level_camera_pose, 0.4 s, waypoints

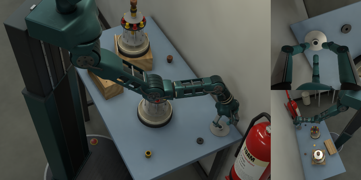R 412 1435 951, 0 100 0, -94 0 34, 41, tips 0 -29 152, 25 14 152, -25 14 152. Base. Camera 1503, 1 79 62, 100 -1 0
R603859488500600500406500534041t500500500i500500500m500500500 B500500500

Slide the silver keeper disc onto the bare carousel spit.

R603868488500600500406500534038t500502500i498499500m502499500
